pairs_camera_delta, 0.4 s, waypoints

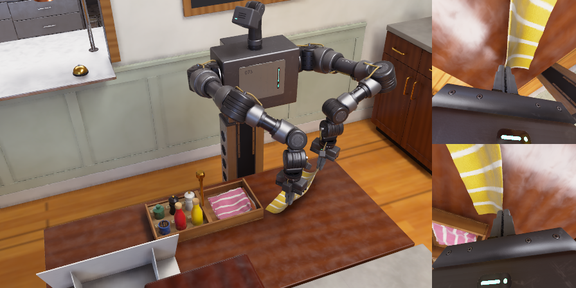R 285 221 1742, 1 80 60, 80 36 -49, 2. L 444 95 1908, -7 77 64, -79 -43 43, 2. Base. Camera 1272, -4 -82 -57

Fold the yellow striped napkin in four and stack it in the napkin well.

R: position x=-20 y=-25 z=+0 rotation rx=-0.3 ry=+0.2 rz=-0.1 grip=+2 | L: position x=-20 y=-25 z=+0 rotation rx=-0.4 ry=+0.2 rz=-0.3 grip=+1 | base forward=+0 left=+0 turn_left=+0.0
